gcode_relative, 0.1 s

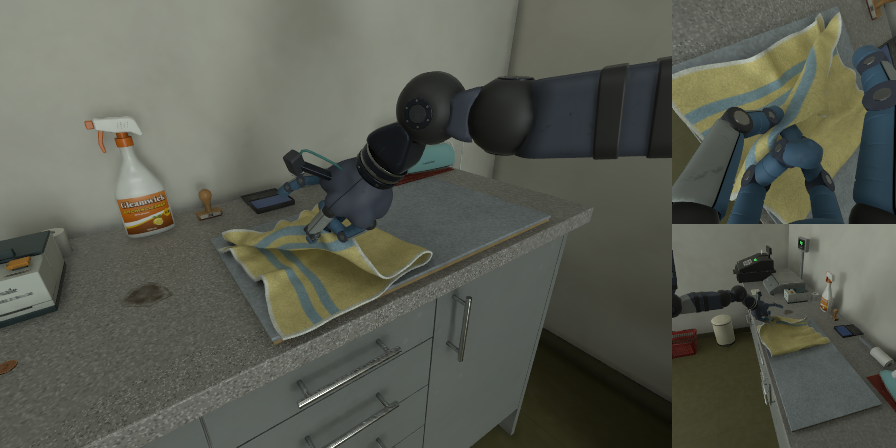R 275 231 1027, 51 43 -75, 64 -77 0, 0, tips 0 -11 148, 86 0 147, 0 4 142, 21 0 94. Base. Camera -193 299 1267, 88 -18 -43, -22 -97 -5

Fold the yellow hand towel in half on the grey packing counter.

G4 P0
